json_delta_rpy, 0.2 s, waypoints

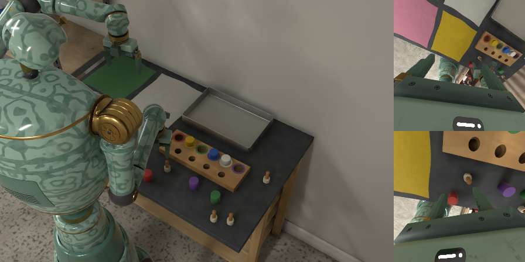R 283 -211 110, -1 0 -100, 20 -98 0, 62. L 410 -39 390, 0 0 -100, 0 -100 0, 110. Base. Camera -640 -722 1413, 62 24 -75, 36 -93 0

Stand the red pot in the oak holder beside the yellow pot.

{"right": {"position": {"x": -37.1, "y": 16.7, "z": -3.3}, "rotation": {"roll": 0.0, "pitch": 0.0, "yaw": 3.0}}, "left": {"position": {"x": 0.2, "y": -0.1, "z": -0.4}, "rotation": {"roll": 0.0, "pitch": -0.1, "yaw": 0.0}}, "base": {"forward": -0.3, "left": 0.0, "turn_left": 0.0}}
